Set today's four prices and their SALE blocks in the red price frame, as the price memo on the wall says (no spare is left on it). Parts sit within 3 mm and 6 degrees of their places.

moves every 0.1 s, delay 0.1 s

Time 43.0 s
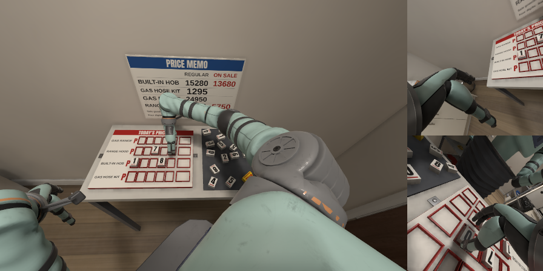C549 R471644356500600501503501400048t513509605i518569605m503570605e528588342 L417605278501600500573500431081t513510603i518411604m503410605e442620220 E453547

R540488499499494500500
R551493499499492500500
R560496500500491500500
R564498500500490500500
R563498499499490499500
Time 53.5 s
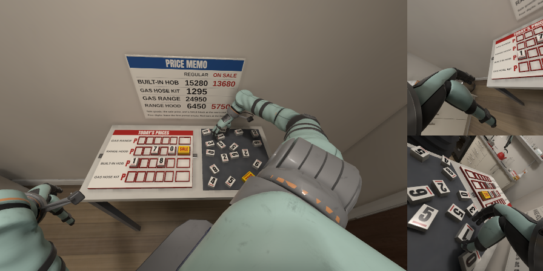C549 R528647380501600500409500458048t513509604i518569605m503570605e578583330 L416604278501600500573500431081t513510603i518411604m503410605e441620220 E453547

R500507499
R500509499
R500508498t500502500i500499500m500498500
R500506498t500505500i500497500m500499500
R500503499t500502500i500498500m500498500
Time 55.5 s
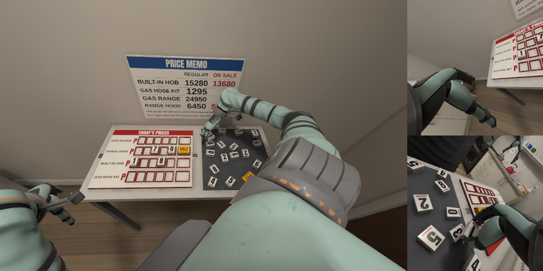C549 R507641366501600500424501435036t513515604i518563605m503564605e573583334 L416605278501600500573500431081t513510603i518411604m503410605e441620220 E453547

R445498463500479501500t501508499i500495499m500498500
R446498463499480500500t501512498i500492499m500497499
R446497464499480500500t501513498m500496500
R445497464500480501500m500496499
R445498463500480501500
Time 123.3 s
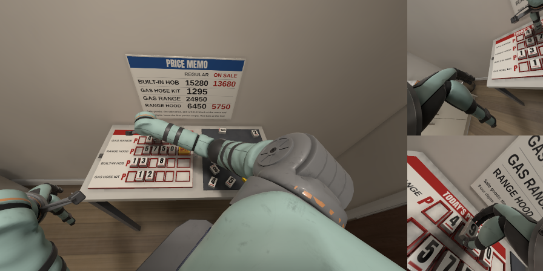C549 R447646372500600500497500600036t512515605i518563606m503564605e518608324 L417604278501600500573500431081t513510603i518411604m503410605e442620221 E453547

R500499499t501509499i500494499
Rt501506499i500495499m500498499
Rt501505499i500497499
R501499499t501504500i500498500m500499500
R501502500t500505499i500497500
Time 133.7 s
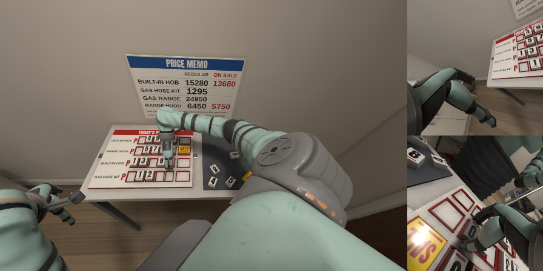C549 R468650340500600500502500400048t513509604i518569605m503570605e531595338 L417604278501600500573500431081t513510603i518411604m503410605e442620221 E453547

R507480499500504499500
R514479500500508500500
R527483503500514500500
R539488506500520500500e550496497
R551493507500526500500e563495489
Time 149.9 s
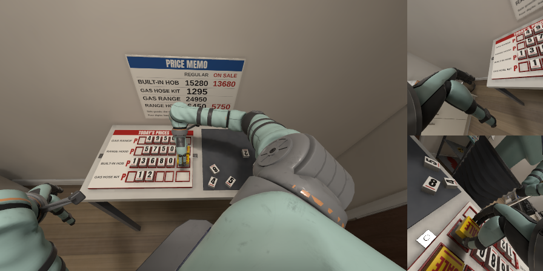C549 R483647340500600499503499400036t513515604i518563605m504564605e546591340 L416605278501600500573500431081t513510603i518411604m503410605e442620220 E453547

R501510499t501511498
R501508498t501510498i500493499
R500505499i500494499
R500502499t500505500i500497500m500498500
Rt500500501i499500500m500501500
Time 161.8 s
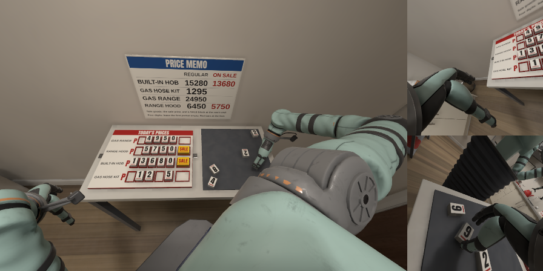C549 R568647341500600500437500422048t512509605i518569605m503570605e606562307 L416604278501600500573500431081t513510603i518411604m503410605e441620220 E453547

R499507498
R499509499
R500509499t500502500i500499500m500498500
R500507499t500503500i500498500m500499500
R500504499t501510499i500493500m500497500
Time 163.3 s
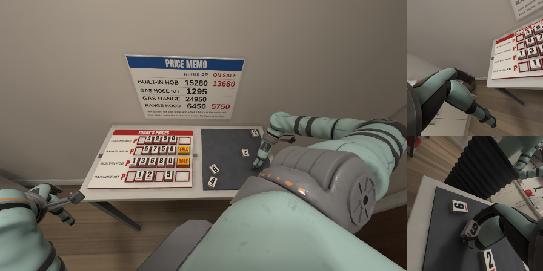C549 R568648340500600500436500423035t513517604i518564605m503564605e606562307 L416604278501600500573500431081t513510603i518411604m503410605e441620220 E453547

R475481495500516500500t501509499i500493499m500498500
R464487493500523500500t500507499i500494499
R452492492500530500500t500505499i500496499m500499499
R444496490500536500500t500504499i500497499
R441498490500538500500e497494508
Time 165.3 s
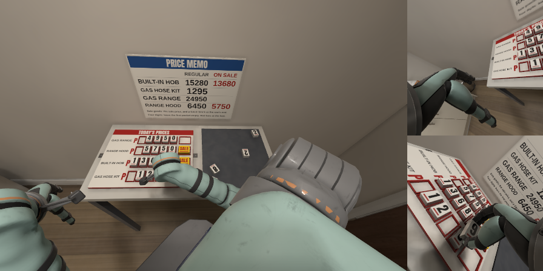C549 R464642324500600499484501599036t513515605i518563605m503564605e532627286 L417604279501600500573500431081t513510603i518411604m503410605e442620221 E453547

R488508496500509501500t501508499e483499494
R496507498500504500500e495500499
R499504499
R500501500
R501500500
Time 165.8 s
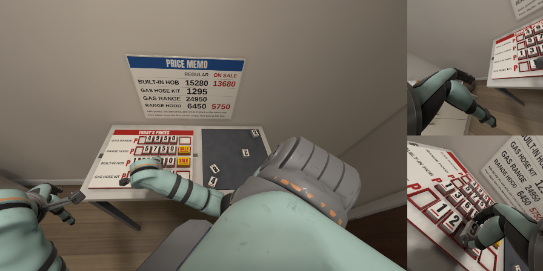C549 R458646323500600500497500600036t513515605i518563605m503564605e527627284 L416605279501600500573500431081t513510603i518411604m503410605e442620221 E453547

hold
hold
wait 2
R501504499501501501500
R501508499501502501500
R501510500500502500500
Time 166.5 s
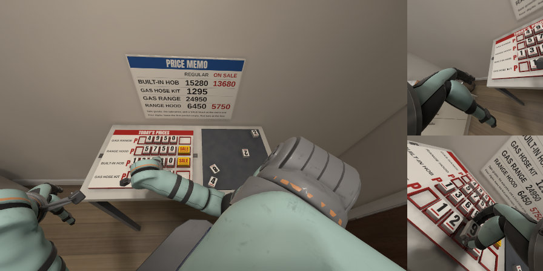C549 R458647323500600500498500600036t513515605i518563605m503564605e529627284 L417605279501600500573500431081t513510603i518411604m503410605e442620221 E453547

R500510500
R500507499
R500504499t500506499i500496499m500499500
Rt500502500i500499500
R501500499t500499500i500501500m500501500
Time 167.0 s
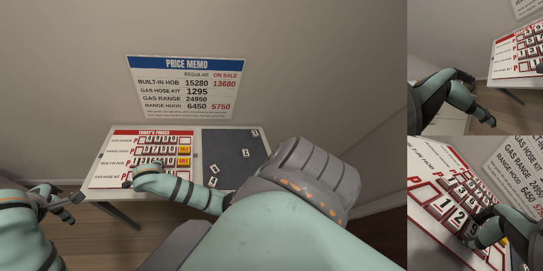C549 R458652324500600500499500600036t513515605i518563605m503564604e529627285 L416605279501600500573500431081t513510603i518411604m503410605e442620221 E453547

Rt500499500i500501500m500502500
Rt500498500i500502500m500503500
Rt500498500i500503500m500504501
Rt500495500i500505500m500506501
Ri500506500m500507501
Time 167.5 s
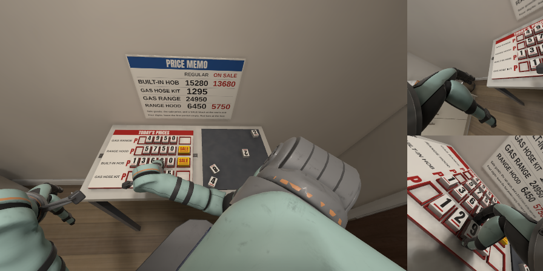C549 R458652323500600500499500600041t512512605i518566605m503565604e529627285 L416605279501600500573500431081t513510603i518411604m503410605e442620221 E453547

Rt500497500i500503500m500508501
Rm500504501
Rm500501500
Ri500499500
R501497500
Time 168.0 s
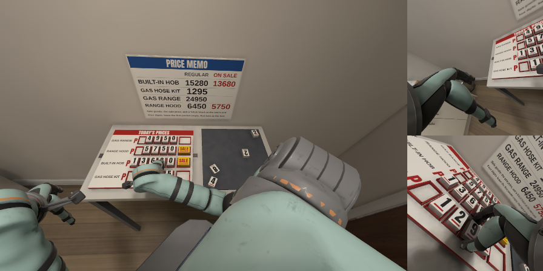C549 R458652323500600500499500600049t512509605i518570605m503571605e530627285 L416605279501600500573500431081t513510603i518411604m503410605e442620221 E453547

R501491500
R501484500m500500501
R506480502m500499500
R513480506e503501501
R524484512500499500500e515501506
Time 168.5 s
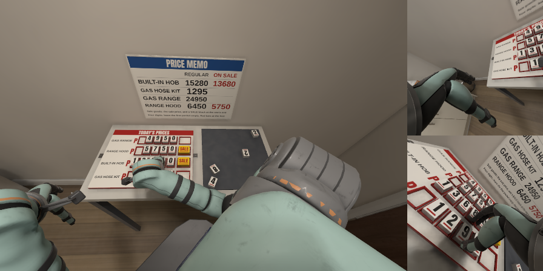C549 R461644325500600500499500600049t512509605i518569605m503570605e529628284 L417604279501600500573500431081t513510603i518411604m503410605e442620221 E453547

R536488519500498500500e527501509
R546493525500498500500e540499512
R554496530500498499500e549495515
R557497531500498499500e556490516
R557498531501498500500e559484516
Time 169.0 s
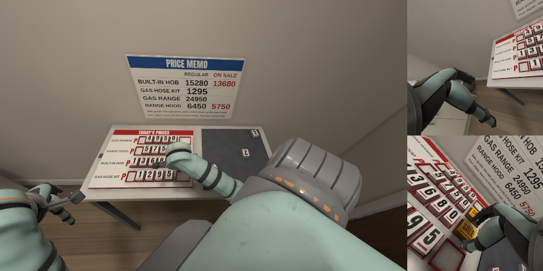C549 R486641339500600499495501600048t512509605i518569605m503570605e552626291 L416604278501600500573500431081t513510603i518411604m503410605e441620221 E453547

R557499531501498500500e560478514
R557499530500497500500e558473511
R556499530e556468508
R557498531501498499500
R557498531501498499500
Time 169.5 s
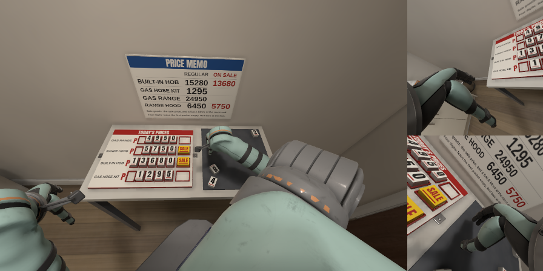C549 R518641357500600500490500600048t512509605i518569605m503570605e584609296 L416604279501600500573500431081t513510603i518411604m503410605e441620221 E453547

R556498530500498500500
R556498530500497500500
R557499530
R557499530501498500500
R556498530501498500500
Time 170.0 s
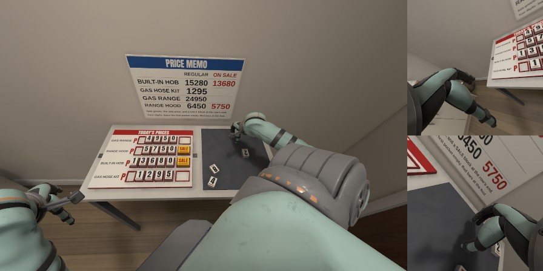C549 R549641374499600499485501599048t512509605i518569605m503570605e600591295 L416604278501600500573500431081t513510603i518411604m503410605e441620221 E453547

R554499530501498500500
R551501528501498499500
R541504522501498499500
R528508515
R517510508
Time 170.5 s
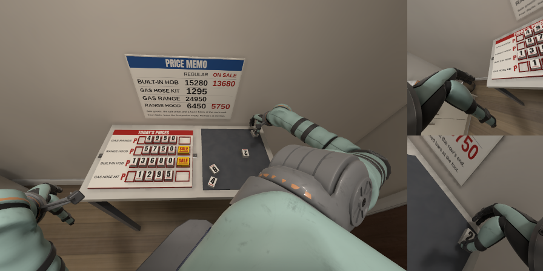C549 R573644388499600500482500598048t512509605i518569605m503570605e603583298 L416604278501600500573500431081t513510603i518411604m503410605e441620221 E453547

R508509503
R502506500
R500503499
hold
hold
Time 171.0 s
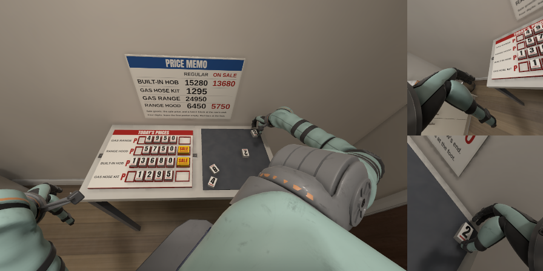C549 R576647389500600500482500598048t512509605i518569605m503570605e602584299 L416604278501600500573500431081t513510603i518411604m503410605e441620221 E453547

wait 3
R499498499
hold
R499498499500499500500
hold
hold
R500502499
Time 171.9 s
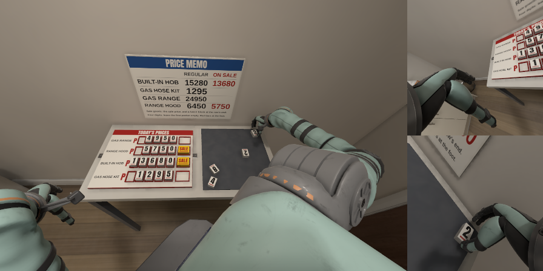C549 R575647389500600500481500598048t512509605i518569605m503570605e602584299 L416604278501600500573500431081t513510603i518411604m503410605e441620221 E453547

R500507499500499500500
R499509499
R499509499t500502500i500498500m500498500
R500506499t501505500i500496500
R500503499t500502500i500498500
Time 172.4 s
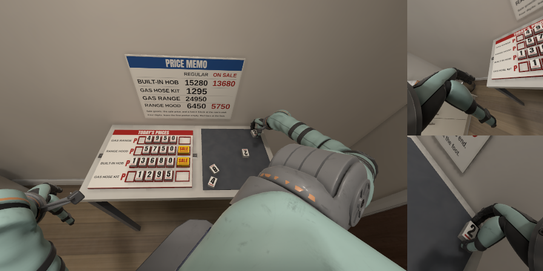C549 R575652389500600500480500598046t513510605i518568605m503569605e601587299 L416604278501600500573500431081t513510603i518411604m503410605e441620221 E453547

R500501499t500504500i500495500m500495500
Rt500504500i500496500
Rm500495500
Rt500507499i500496500m500498500
Rt501518496i500489498m500496499
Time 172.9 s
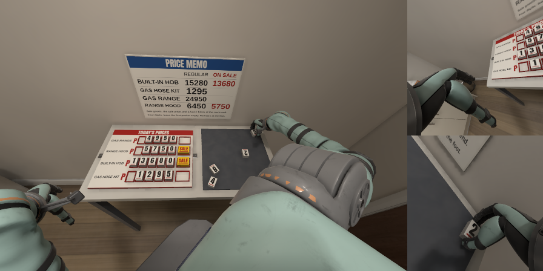C549 R575653389500600500480500598038t513514605i518564605m503564605e601587300 L416604278501600500573500431081t513510603i518411604m503410605e441620221 E453547

R500497498t502526493i499483496m500493498
R500490498t502521495i499486497m500494498
R499482499t501518496m500492498
R493477498t501514497i500489498m500495499
R485476497t501511498i500491498m500496499
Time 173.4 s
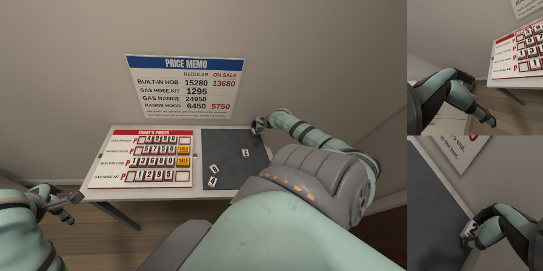C549 R574647389500600500480500598035t513516604i517563605m503564605e602584299 L416604278501600500573500431081t513510603i518411604m503410605e441620221 E453547

R472481496500501500500t501508499i500493499m500497500
R460487494500502500500t501506499i500494499
R447492493500502500500i500495499
R438495492500502500500t500506499m501498499e480522514
R435496492500502500500i500496499
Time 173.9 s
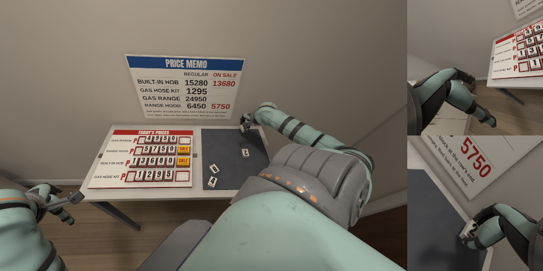C549 R550641386500600500483500599036t513514604i518563605m503563605e598589304 L416604278501600500573500431081t513510603i518411604m503410605e441620221 E453547

R435497491t500508499i500495499
R435498491500502501500t500510499i500494500m500497500
R435498491500502501500t501512498i500493499
R435498491500502500500i500492499m500496499
R436498491500502500500t501510499i499493499m500496499
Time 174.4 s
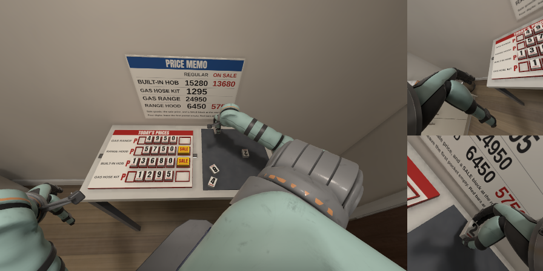C549 R514641382501600500487500599036t513515604i518563605m504564605e578603315 L416605278501600500573500431081t513510603i518411604m503410605e441620220 E453547

R435498491500502501500t501509499i499494499m500497499
R436498491500502501500t501508499
R436498491500502500500t501507499i500495499
R435498490500502500500m500498499
R435497490t500506499i500496499
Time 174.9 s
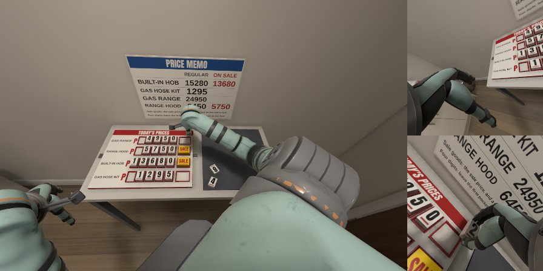C549 R479641378500600500492500600036t513514605i518563605m504563605e546612321 L416605278501600500573500431081t513510603i518411604m503410605e441620220 E453547

R436497491500502501500
R436498491t500508499i500495499m500498500e442493504
R436498491501502501500t501511499i500493499m500497500e443487503
R438499491501502500500t501513498i500492499e443483501
R442500491500502500500t501512498m500496499
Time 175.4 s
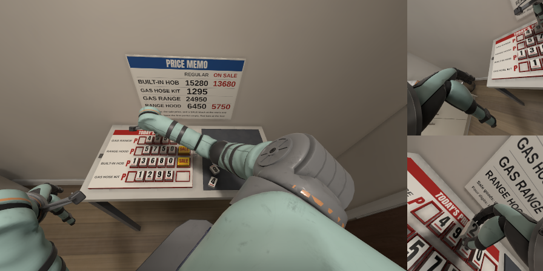C549 R443641374501600500495500600036t513515605i518563605m504564605e513607323 L417605278501600500573500431081t513510603i518411604m503410605e442620220 E453547

R454503493t501510498i500493499
R468505496t501509499i499494499m500497499
R482507498t501508499
R493507498500501501500t501507499i500495499
R498504499
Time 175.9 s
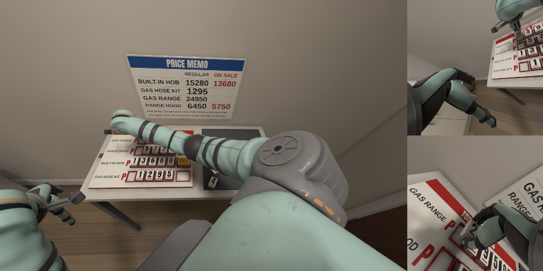C549 R427645372501600500497500600036t513514605i518563605m503563605e498600321 L417604278501600500573500431081t513510603i518411604m503410605e442620221 E453547

R500502499500500501500t500507499
Rt500508499m500498500
Rt500509499
R501499499t500510499i499494500
Ri499494499m500497499
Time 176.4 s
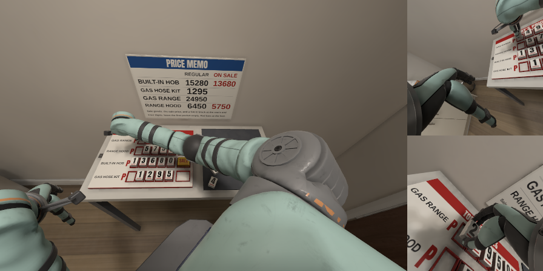C549 R427646372500600500497500600036t513515605i518563605m503564605e498600321 L417604278501600500573500431081t513510603i518411604m503410605e442620221 E453547

Rt501509499
Rt501507499i500495499m500497499
R501498499t501506499m500498499
R502498499t500506499i500496499
Rm500499500
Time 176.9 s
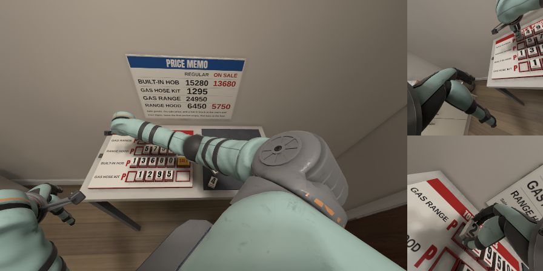C549 R427646372500600500497500600036t513514605i518563605m503563605e498600321 L417604278501600500573500431081t513510603i518411604m503410605e442620221 E453547

Rt500509499i500495499m500498500
Rt501511498i500493499m500497499
Rt501512498m500496499
R500501499t501511498
R500505500
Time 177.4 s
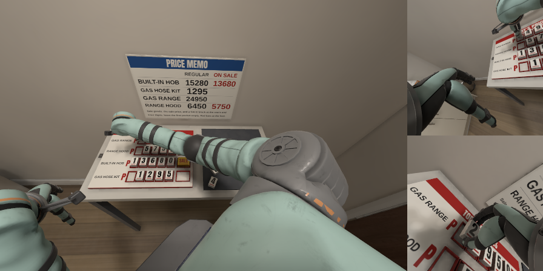C549 R427646372500600500497500600036t513515604i518563605m503563605e498600321 L417604278501600500573500431081t513510603i518411604m503410605e442620221 E453547

R501508500
R501510500
R501509499t501509499m500497500
R501505499
R501502499t500505500i500497500m500498500
